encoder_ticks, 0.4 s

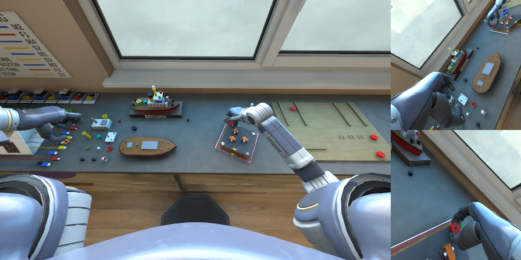R joints 59 43 -84 99 30 -66 23, 516 -188 47, 0 0 -100, 98 20 0, 21, tips 14 30 124, 23 65 125, 7 67 125, -10 43 56, -22 41 51. L joints 102 64 -59 106 92 -94 -31, 344 420 232, 0 -1 -100, -88 48 0, 21, tips 17 -22 107, 17 -72 108, 6 -43 74, -10 -40 66, -21 -39 60. Torso joints 565. Base. Head 0 57. Camera 102 1 632, 54 0 -84, 0 -100 0
2723,2542,1089,3174,2392,1301,2311,21,14,30,124,23,65,125,7,67,125,-10,43,56,-22,41,51,3210,2775,1377,3256,3090,982,1695,21,17,-22,107,17,-72,108,6,-43,74,-10,-40,66,-21,-39,60,565,0,0,2048,2048,2700

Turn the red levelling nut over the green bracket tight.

2733,2573,1088,3163,2483,1328,2205,24,13,29,124,23,66,125,7,67,125,-10,44,55,-21,41,51,3211,2775,1377,3256,3090,981,1695,21,17,-22,107,17,-72,108,6,-43,75,-10,-41,67,-21,-38,59,565,0,0,2048,2048,2700
